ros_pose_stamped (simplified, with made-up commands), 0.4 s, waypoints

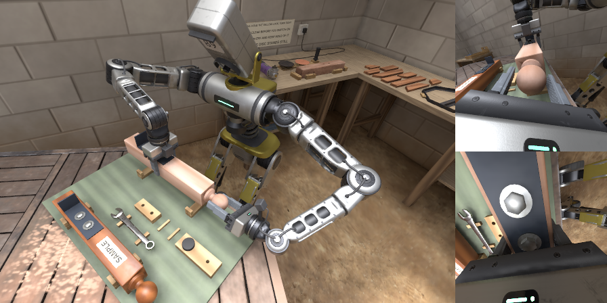R 379 -62 128, -1 0 -100, -100 0 1, 64. L 379 189 138, 1 -100 0, -90 -1 -44, 64. Base. Camera 711 467 726, -60 -45 -66, -62 78 3
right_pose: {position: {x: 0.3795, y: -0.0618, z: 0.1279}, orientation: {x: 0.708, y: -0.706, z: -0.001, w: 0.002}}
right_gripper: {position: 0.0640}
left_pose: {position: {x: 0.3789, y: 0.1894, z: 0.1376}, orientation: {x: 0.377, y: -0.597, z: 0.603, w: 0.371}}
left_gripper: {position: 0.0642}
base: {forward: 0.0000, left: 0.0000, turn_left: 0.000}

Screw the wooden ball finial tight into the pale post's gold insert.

right_pose: {position: {x: 0.3789, y: -0.0614, z: 0.1332}, orientation: {x: 0.708, y: -0.706, z: -0.002, w: 0.001}}
right_gripper: {position: 0.0538}
left_pose: {position: {x: 0.3781, y: 0.1892, z: 0.1383}, orientation: {x: 0.602, y: -0.369, z: 0.376, w: 0.600}}
